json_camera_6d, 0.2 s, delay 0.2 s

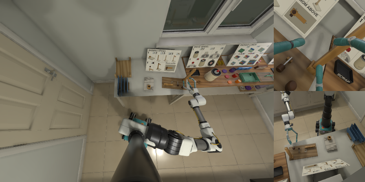R 591 -119 1072, -7 -75 65, 98 -18 -10, 65, tips 0 -39 200, 34 19 199, -34 19 199. Base. Camera 1139, -1 -36 -93
{"arm": {"position": [0.591, -0.119, 1.072], "rotation": [-0.191, -0.631, -0.752, 0.979, -0.178, -0.099], "gripper": 0.065, "thumb": [0.000, -0.039, 0.200], "index": [0.034, 0.019, 0.199], "middle": [-0.034, 0.019, 0.199]}, "base": [0.000, 0.000, 0.000]}

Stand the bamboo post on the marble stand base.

{"arm": {"position": [0.651, -0.115, 1.098], "rotation": [0.013, -0.632, -0.775, 0.996, 0.079, -0.048], "gripper": 0.066, "thumb": [0.000, -0.040, 0.200], "index": [0.034, 0.020, 0.199], "middle": [-0.034, 0.020, 0.199]}, "base": [0.000, 0.000, 0.000]}
